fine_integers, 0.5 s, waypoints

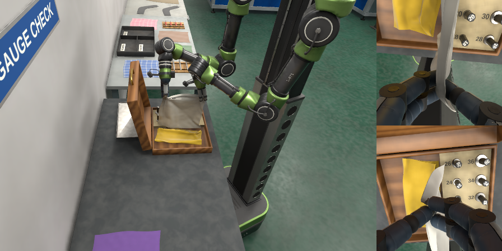R 427 -225 244, -1 0 -100, -36 -93 0, 0, tips 0 -16 143, 12 -4 144, -12 -4 145. L 249 -147 226, -23 8 -97, -36 -93 1, 0, tips 0 7 146, 12 -2 147, -12 -3 148. Base. Camera 888 771 1015, -39 -64 -66, -88 47 7
42715,-22488,24416,-30863,5711,120,0,0,-1636,14335,1152,-380,14432,-1152,-372,14473,24907,-14718,22563,-30286,5710,3739,0,0,666,14555,1151,-200,14712,-1152,-342,14761,0,0,0

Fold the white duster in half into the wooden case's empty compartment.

43590,-20026,21728,-30885,5711,117,0,0,-125,13727,1151,-1444,13827,-1152,-1610,13769,25894,-12230,19949,-30317,5692,3729,0,0,-1550,13334,1152,1563,13737,-1151,1570,13706,-8,-9,-1
